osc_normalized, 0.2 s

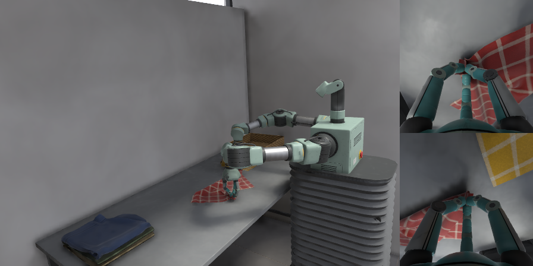R 599 3 826, 0 0 -100, -88 -48 0, 1, tips 0 -9 146, 7 3 145, -7 6 146. L 444 315 810, 0 0 -100, 74 67 0, 3, tips 0 5 147, 9 -7 146, -11 -6 143. Base. Camera -368 1459 1492, 64 -73 -24, -76 -64 -8

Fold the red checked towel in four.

[-0.043, 0.012, 0.118, 0.000, 0.001, -0.082, 0.38, 0.000, 0.000, 0.000, 0.000, 0.000, 0.000, 0.000, 0.000, 0.000, 0.002, 0.001, 0.129, 0.002, 0.011, -0.039, 0.41, 0.000, 0.000, 0.000, 0.000, 0.000, 0.000, 0.000, 0.000, 0.000, 0.000, 0.000, 0.000]
